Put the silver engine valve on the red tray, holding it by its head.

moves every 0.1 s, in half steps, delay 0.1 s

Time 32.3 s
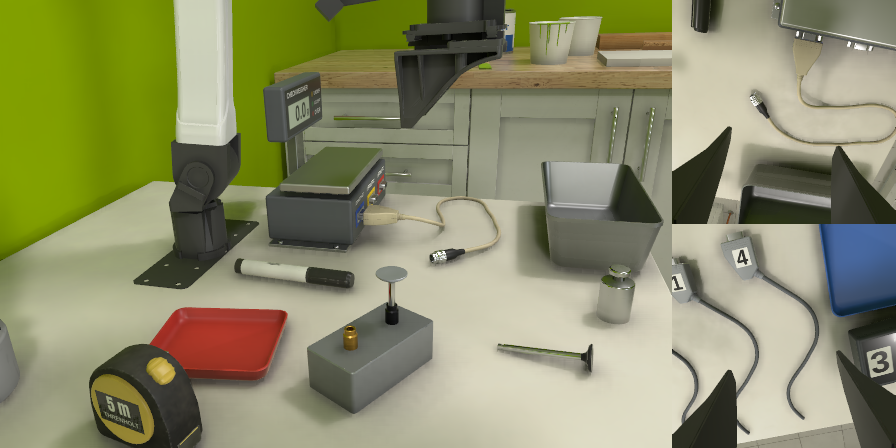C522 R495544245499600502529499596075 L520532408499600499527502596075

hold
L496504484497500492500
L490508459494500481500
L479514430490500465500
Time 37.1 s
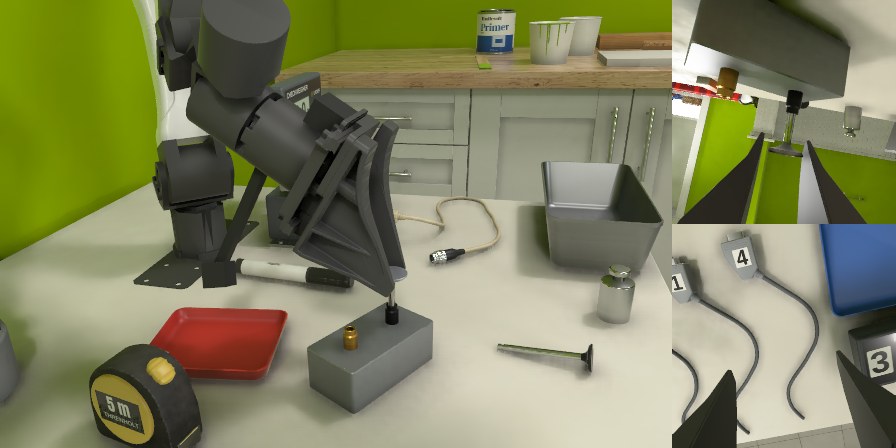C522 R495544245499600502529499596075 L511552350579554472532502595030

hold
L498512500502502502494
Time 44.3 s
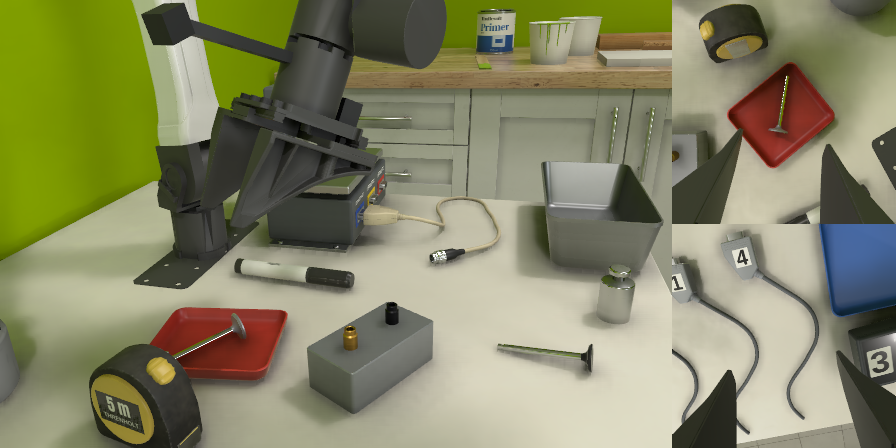C522 R495544245499600502529499596075 L476540359464591479443497582060

hold
hold
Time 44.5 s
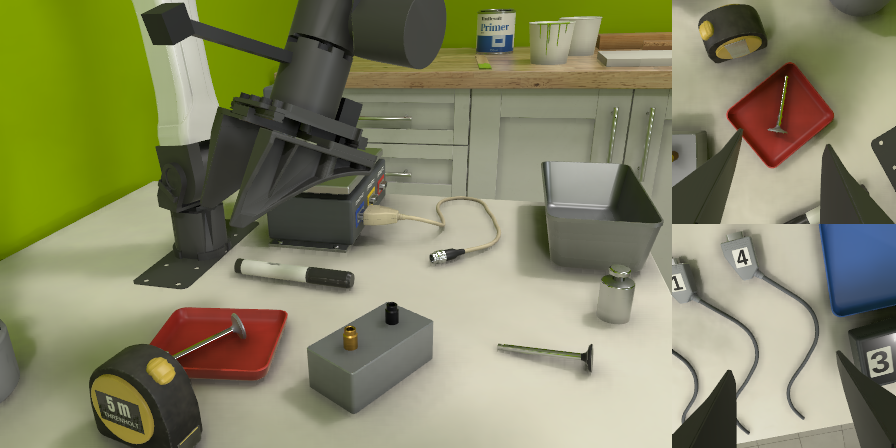C522 R495544245499600502529499596075 L476540359464591479443497582060

hold
hold
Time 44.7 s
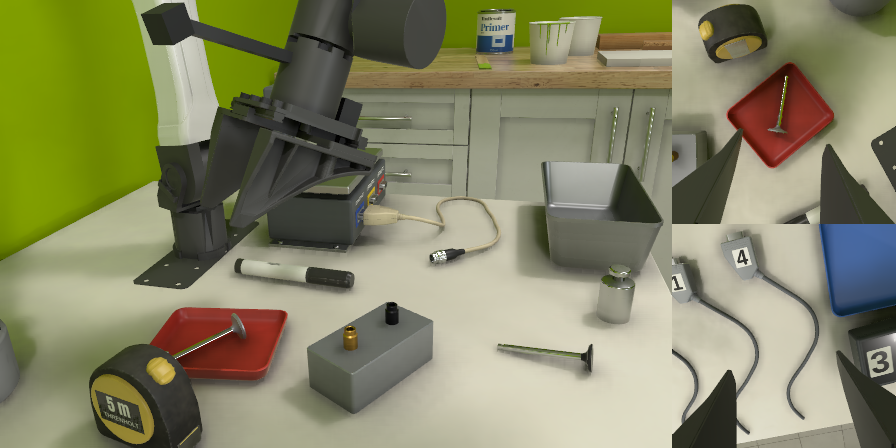C522 R495544245499600502529499596075 L476540359464591479443497582060

hold
hold
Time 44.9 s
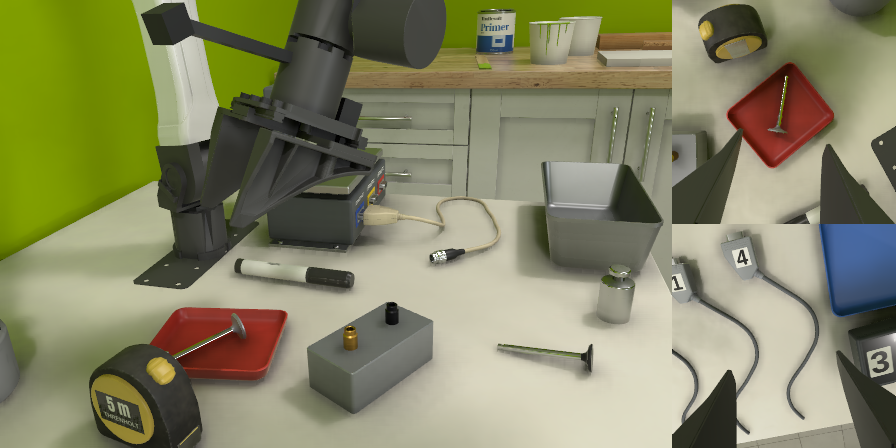C522 R495544245499600502529499596075 L476540359464591479443497582060

done
